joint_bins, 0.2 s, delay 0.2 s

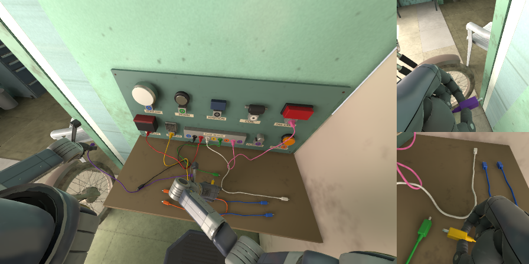R joints -68 22 18 56 -47 -101 165, 387 -19 14, 51 -10 -86, -19 -98 1, 1, tips 17 35 106, 18 57 109, 7 45 62, -10 44 55, -22 42 50. L joints 98 80 -115 93 32 -47 128, 419 581 178, 52 -9 -85, 0 -99 10, 2, tips 20 -33 108, 18 -55 109, 7 -45 63, -10 -44 55, -22 -42 50. Torso joints 739. Base. Camera 109 15 757, 64 9 -76, 15 -99 0

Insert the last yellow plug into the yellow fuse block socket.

133 120 132 168 142 134 113 0 128 128 128 128 128 128 128 128 129 128 128 128 128 128 129 128 128 128 128 128 128 128 0 128 128 128 128 128 128 128 128 128 128 128 128 128 128 128 128 128 128 128
